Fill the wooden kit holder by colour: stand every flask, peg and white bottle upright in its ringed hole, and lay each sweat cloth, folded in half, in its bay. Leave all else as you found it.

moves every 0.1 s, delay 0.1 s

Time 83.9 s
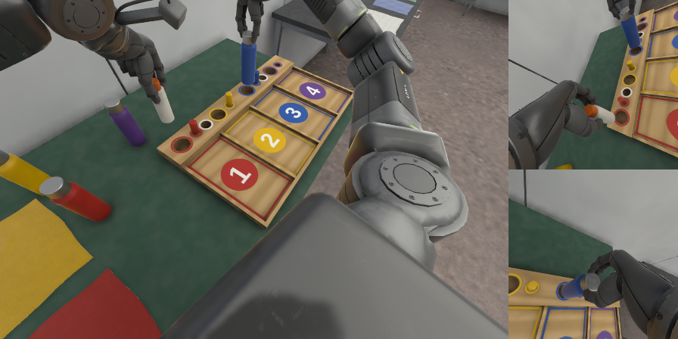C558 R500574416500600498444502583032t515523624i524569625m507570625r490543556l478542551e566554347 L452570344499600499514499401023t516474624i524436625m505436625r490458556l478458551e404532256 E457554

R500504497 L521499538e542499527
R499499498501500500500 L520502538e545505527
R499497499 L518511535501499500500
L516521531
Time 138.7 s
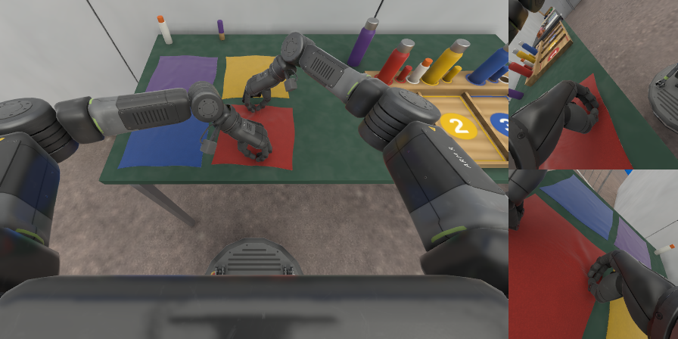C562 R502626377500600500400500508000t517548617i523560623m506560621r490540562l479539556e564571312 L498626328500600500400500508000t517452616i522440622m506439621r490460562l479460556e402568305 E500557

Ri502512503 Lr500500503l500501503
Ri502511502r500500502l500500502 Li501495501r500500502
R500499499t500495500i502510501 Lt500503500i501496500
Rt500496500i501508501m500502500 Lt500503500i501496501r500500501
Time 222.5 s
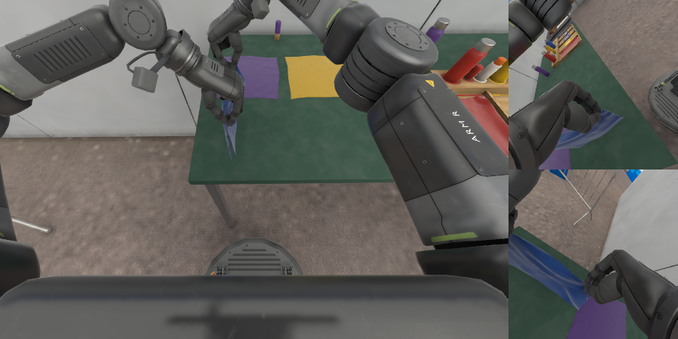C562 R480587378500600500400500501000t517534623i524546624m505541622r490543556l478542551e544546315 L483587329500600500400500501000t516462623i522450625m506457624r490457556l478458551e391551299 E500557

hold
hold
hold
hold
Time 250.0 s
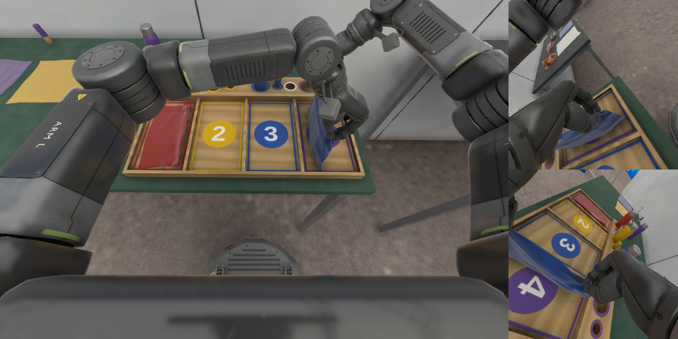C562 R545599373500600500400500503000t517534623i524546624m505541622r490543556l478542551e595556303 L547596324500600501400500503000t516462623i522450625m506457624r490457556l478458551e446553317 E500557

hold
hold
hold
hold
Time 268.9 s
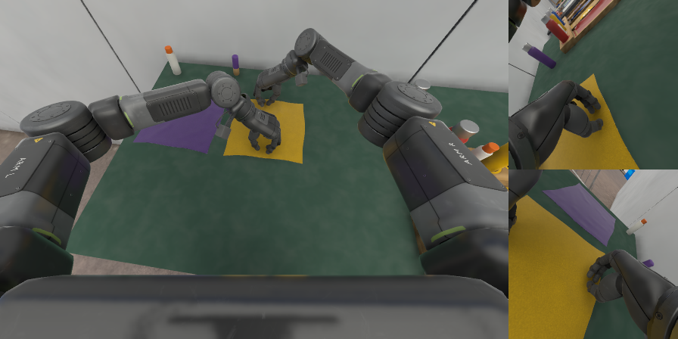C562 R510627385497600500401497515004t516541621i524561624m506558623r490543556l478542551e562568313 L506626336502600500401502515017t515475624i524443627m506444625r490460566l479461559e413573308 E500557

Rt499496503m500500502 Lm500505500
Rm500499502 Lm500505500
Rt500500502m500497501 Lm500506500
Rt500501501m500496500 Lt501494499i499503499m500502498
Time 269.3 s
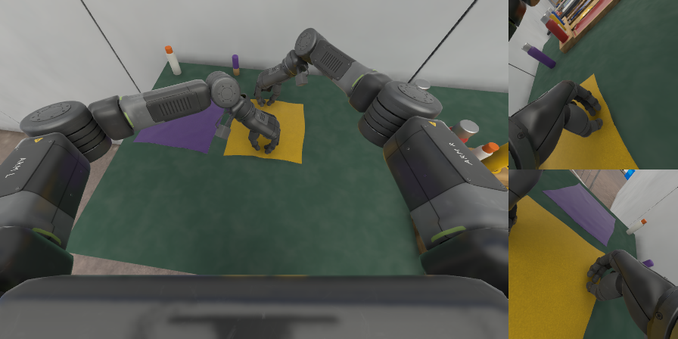C562 R510626385497600500401497515006t515539624i524563625m506558625r490540566l479539560e563568313 L506626336502600500401502515012t515474624i524445625m507450626r490460566l479461559e413573309 E500557

Rt500502501m500495500 Lt501489498i499506498m499503497r500499498l500500498
Rt500504500m500494500 Lt501486497i498507498m499504497r500500497l501500497
Rt500505500m500495500 Li499505499
Rt500506500m500494500 Lr500500497l501499497
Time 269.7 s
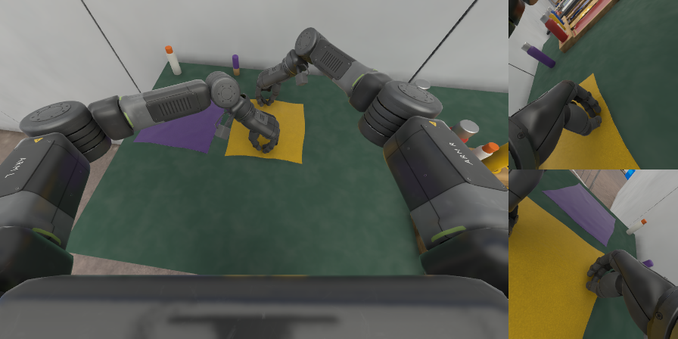C562 R510626385497600501401497515003t515541625i524564625m506553626r490540566l479539560e563568313 L506627336501600500401501515000t515466623i523451624m506454623r490460564l479461557e413573309 E500557

Rm500499499 Lt501494499i500502500m500502500r500500497
Rt500506498i500497500m500497499 Ll500500498
Rt500512496i500493499m499493497r500501498l500500498 Lr500500497l500500498
Rt500514495i499492498m499491497r500500497 Lt501493498i500502499m500503499l500500498
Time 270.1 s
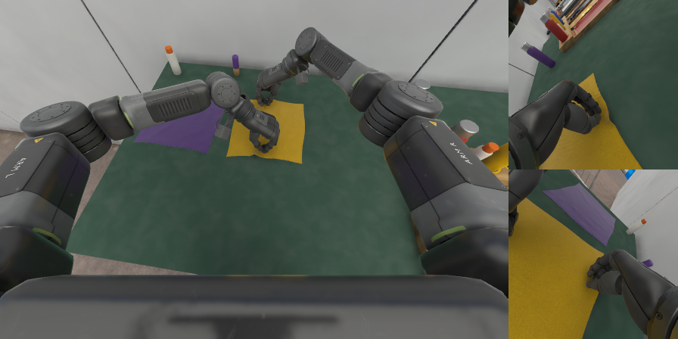C562 R510626385498600501401498515000t516543625i524563625m507551626r490540566l479539560e563568313 L506627336501600500401501515000t515464623i523453624m506455624r490460561l479460555e413573309 E500557

Rl501500497 Lr500499497l500499498
Rr500500497 Li500502500l500499498
Rr500500497l501501497 Lr500499498
Ri500499500 Lm499503499l500499499
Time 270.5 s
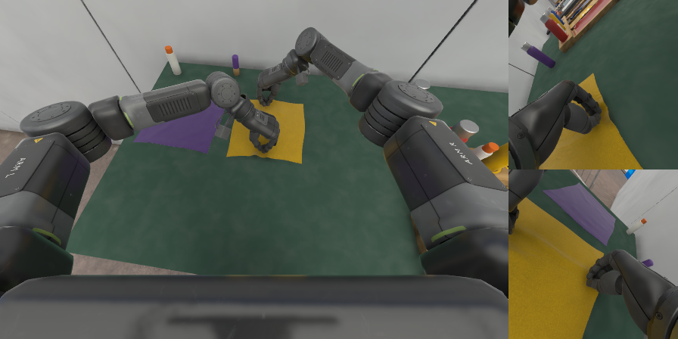C562 R510626385498600500401498515000t516545625i523557624m506548625r490540562l479539557e563568313 L506627336501600500401501515000t515464623i523453624m506456624r490459558l479459552e413573309 E500557

Rr500500497l500500498 Lt501492498i499503499r499499499l500499499
Rl500500498
Rr500501497l500500498 Lr499499499
Rl500501498 Lr500499499
R500501499r500501498l500501498 L500500499
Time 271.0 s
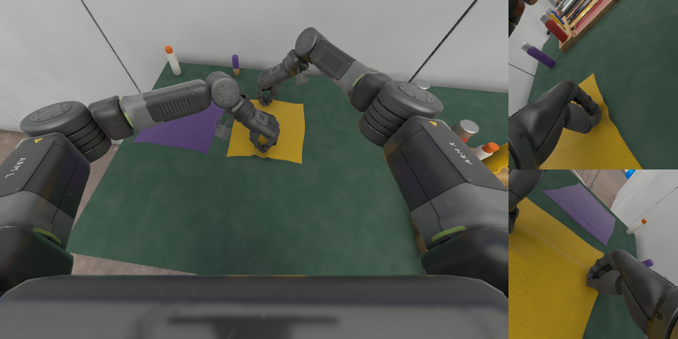C562 R510626385498600501401498515000t516545625i523557624m506548625r490541558l479540553e563568313 L506627336501600500401501515000t515464623i523454624m506456624r490458556l478458551e413573309 E500557

R500498498r500501498 L500498499
R499496498500500499500l500501499 L501495499r500499500e500495501
R500494499r500501499 L501494499
R500493499r499502499 L500494499i499503499
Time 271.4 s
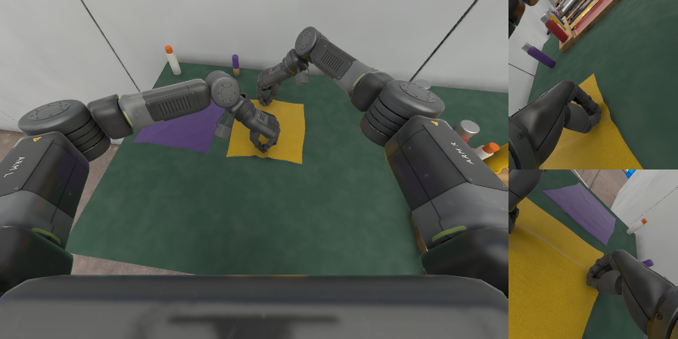C562 R510626385499600500401499515000t517546625i523557624m506549626r490542556l478541551e563568313 L506626335501600499401501515000t516463623i523454624m506456624r490457556l478458551e413573308 E500557

R500496498
L500498499t500492498
Li499501499m500498499
Rt499508496m500496497
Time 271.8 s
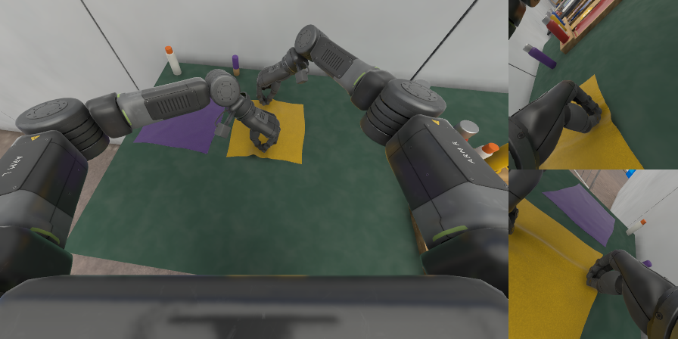C562 R510625385499600500401499515000t517546624i523557624m506549626r489543556l478541551e563567313 L506625336501600499401501515000t515463623i523454624m506456624r490457556l478458551e413572309 E500557

Lt501495499i500499500m500498500r500499499
Rt499506497i500499500m500498498 Lt501499500i501496501m501497501r500500499
Rt498491501i501510502m500511501r500499502l500500501 Lt500509501i503483504m501484503r500501502l501501502
Rt498473502i501519502m500525502r500498506l501498506 L501499499t500524501i504469503m501473502r500502506l501501503
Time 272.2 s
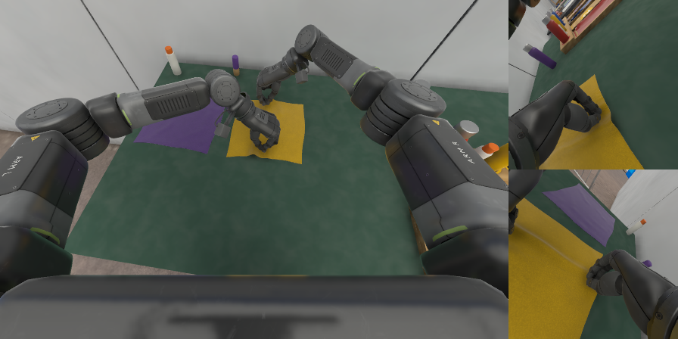C562 R510625385499600500401499515000t517546624i523557624m507550625r489543556l478541551e563567313 L506625335501600499401501515000t515463624i523453624m506452624r490457556l478458551e413572309 E500557

Rt499466501i500525501m501536501r500498509l501498505 Lt500529501i503463501m500465501r500503509l500501506
Rt499468499i500522499m499527499r500498507l500499503 Lt500523500i500474499l500501504
Rm499516498r500499505l500500502 Li498484497m500484499r500501505
Rt499491499m499505499 Lm500494499l500500502
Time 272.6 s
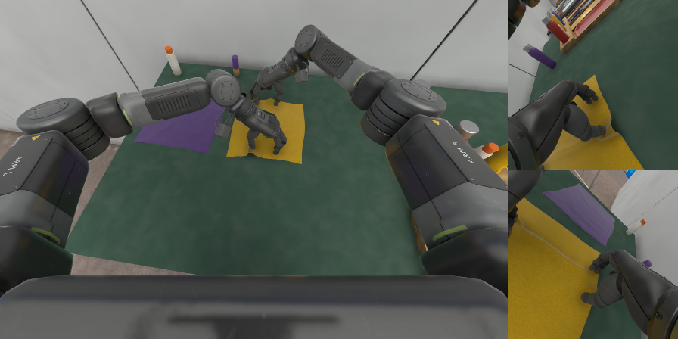C562 R510625385499600500401499515057t516512625i524584626m507584626r490540564l478540556e563567313 L506625335501600499401501515059t515491625i525417627m506416626r490460564l478460556e413572309 E500557

Li499497499l500500502
Rl501500502
hold
Ll500501501
L501499499
L502499498
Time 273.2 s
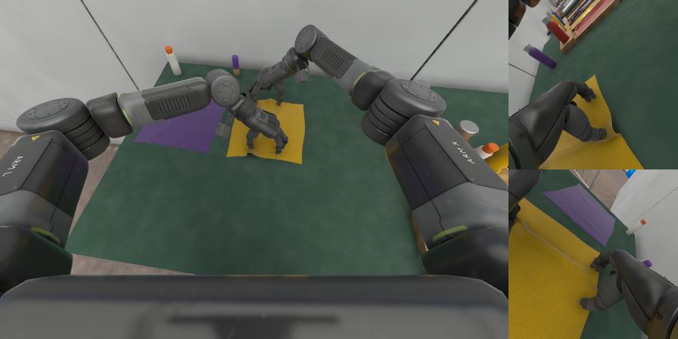C562 R510625385499600500401499515066t515506624i524588625m506587625r490540566l479539559e563567313 L506625335501600499401501515066t515494624i524413625m507413625r490460566l478460558e413572309 E500557

Ll501500501
L501499499
hold
hold
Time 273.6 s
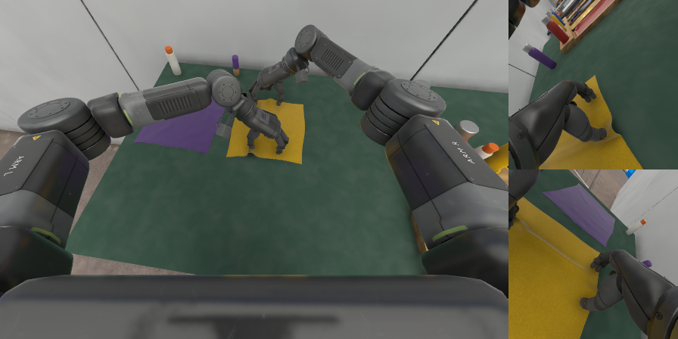C562 R510625385499600500401499515066t515506624i524588625m506587625r490540566l479540559e563567313 L507625335501600499401501515066t515494624i524413625m507413625r490460566l479461560e413572309 E500557

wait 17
R500501499 L500501499
R500503499 L500503499
R500504498 L500503499
R500502498 L500502499
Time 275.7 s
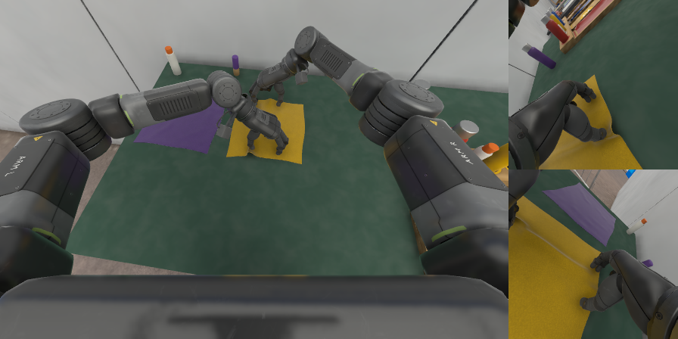C562 R510626385499600500401499515066t515506624i524588625m506587625r490540566l479540559e563568313 L507626335501600499401501515066t515494624i524413625m507413625r490460566l479461560e413572309 E500557

R500501499 L500502499
R500501499 L500502499
hold
hold
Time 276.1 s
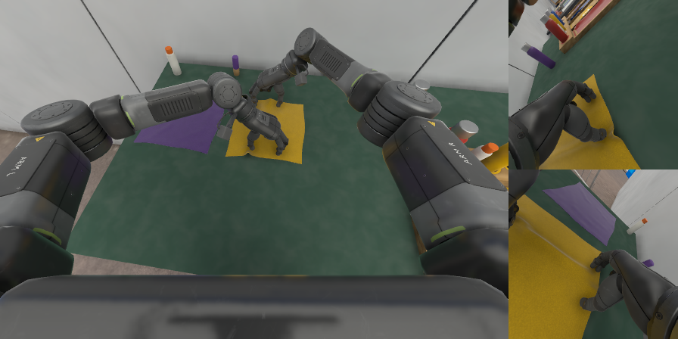C562 R510626385499600500401499515066t515506624i524588625m506587625r490540566l479540559e562568313 L507627336501600500401501515067t514494624i524413625m507413625r490460566l479461560e414573309 E500557

Rt500505500i500494500m500495500 Lt501495500i500505500m500505500
hold
Ri500494500 Lm500505500
Rt500505500i500494500m500495500 Lt501495500i500505500m500505500
Rt500505500m500495500 Li500505500m500505500
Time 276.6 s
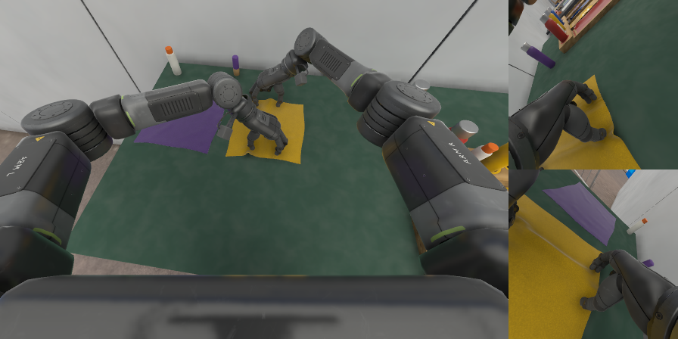C562 R510626385499600500401499515061t515507624i524581625m506585625r490540566l479540559e562568313 L507627336501600500401501515062t514494624i524417625m507417625r490460566l479461560e414573309 E500557

Rt500505500i500495500m500495500 Lt501495500i500505500m500505500
Rt500505500i500495500m500495500 Lt500494500i500505500m500505500
Rt500505500m500495500 Li500505500m500505500
Rt500505500i500496500m500495500 Li500505500m500505500
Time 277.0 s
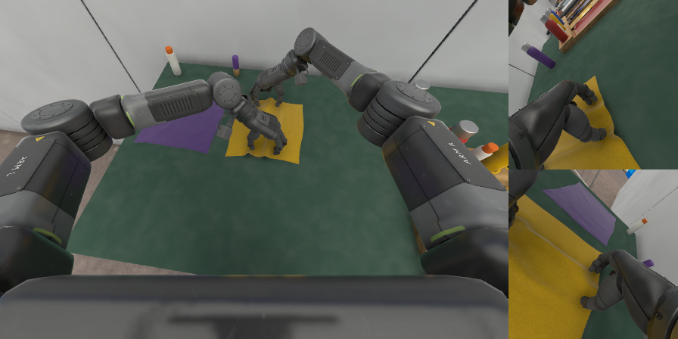C562 R510626385498600501401498515055t515509624i524576625m506583626r490540566l479540559e562568313 L507627336501600500401501515057t515493624i524421626m507421625r490460566l479461560e414573309 E500557

Rt500505500i500496500m500495499 Lt501494500i500506500m500506500
Rt500505500i500496500m500494499 Li500506500m500506500
Rt500506500i500496500 Lt501494501i500506500m500506500
Ri500496500m500496500 Lt500494500i500507499m500506499
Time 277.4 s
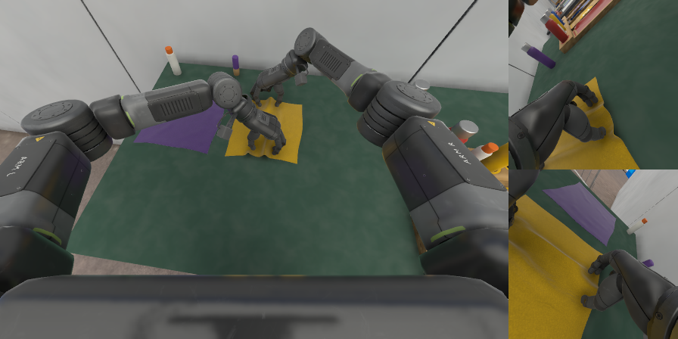C562 R510626385499600500401499515048t515511624i524571625m506578625r490540566l479540559e562568313 L507627336501600500401501515050t515491624i524426626m507426626r490460566l479461560e414573309 E500557

Rt500506500i500496500m500496500 Lt500494500i500507499m500506499
Ri500496500m500496500 Li500506500m500506500
Rt500506500i500496500m500496500 Lt500493500i500504500
Rt500507500i500496500m500496500 Li499505500m500505500
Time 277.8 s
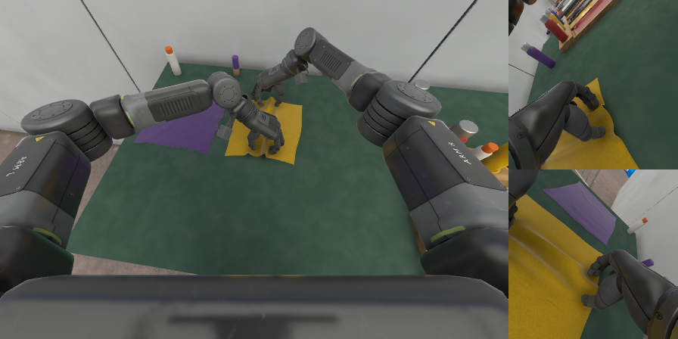C562 R511626385499600500401499515042t515513624i524566625m506573625r490540566l479540559e562568313 L507627336501600500401501515041t515489624i524433625m507433625r490460566l479461560e414573309 E500557

Rt500502500i500496501m500496501 Lt500493500i499506500m500506500
Ri500496500m500496500 Lt500497500
Ri500495500m500495500 Li500507500m500505500
Ri500494500m500495500 Li500508499m500506500
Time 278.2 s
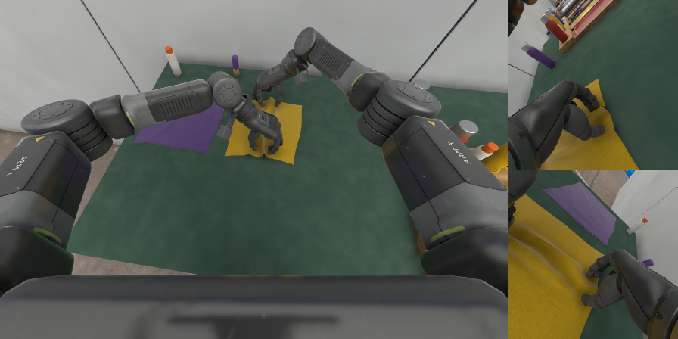C562 R510626385499600500401499515037t515513625i524562626m506568625r490540566l479540559e562568313 L507627336501600500401501515033t514486625i524436626m507440626r490460566l479461560e414573309 E500557

Ri500494500m500495500 Li500503499
Ri500493500m500495500 Lm500506500
Ri499492499m500495500 Lm500506500
Ri499492499m500495500 Lm500506500
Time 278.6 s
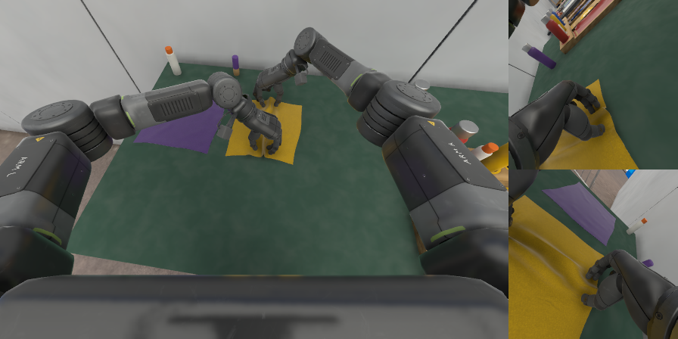C562 R510626385498600501401498515031t515514625i524557626m506563625r490540566l479540559e562568313 L507627336502600499401502515028t514486624i524438626m507446626r490460566l479461560e414573309 E500557

Ri499492498m500495500 Lm500506499
R502502498m500494500 Lt501484498i499506498m499506496r500500499l500500499
Rm500494500 Lt502471494i498512496m498511493r500500497l500500497
Rm500496500 Lt504463489i497516494m498513491
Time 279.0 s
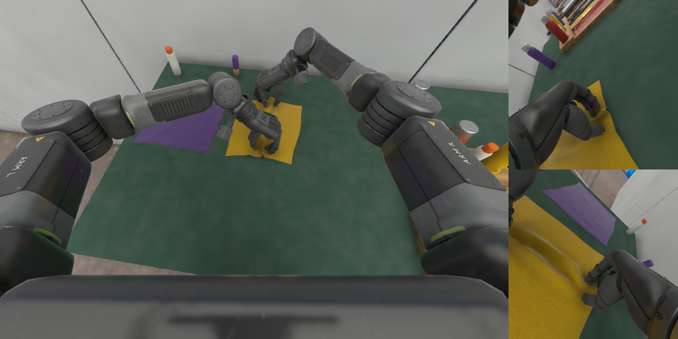C562 R510626385498600501401498515023t515515624i524548625m507558626r490540566l479540559e562568313 L507627336501600500401501516024t514485624i524440625m507452625r490460566l479461560e414573309 E500557

Rt501517498i499496499m499494497r500500499 Lt503470490i498512495m499510494r500500497
Rt502529494i497490496m499489494r500500497l500500498 L501500499i499509497m499510495r500500497l501499498
Rt503537489i495486493m499484491 Lm499511495l501499498
Rt503531490m499488494r500500497l501500497 Lt501478492i498509497r500500497l501499498
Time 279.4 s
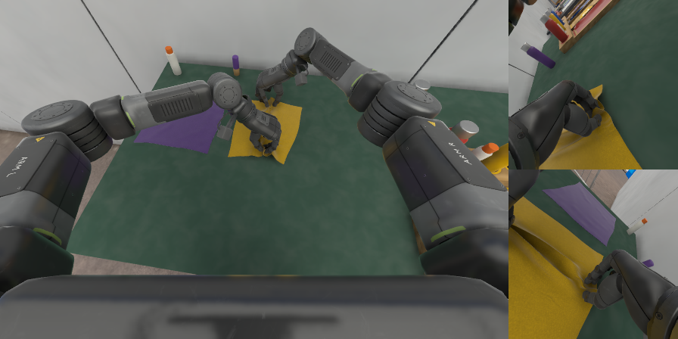C562 R511626385499600501401499515007t515525624i523543623m506551623r490540565l479540559e562568313 L507627336501600500401501516000t517467622i522450622m505456622r490460562l479460556e414573309 E500557

Ri496491495r500500497 Lt501477491i497510496r500500497l500500498
Rt503526490m501493497l501501498 Lt501475491i497511497l500500498
Rt503526490m500491496r500500497l500500498 Li498512496r500499497l500500498
Ri496488494l500500498 Lt501474490l500499498
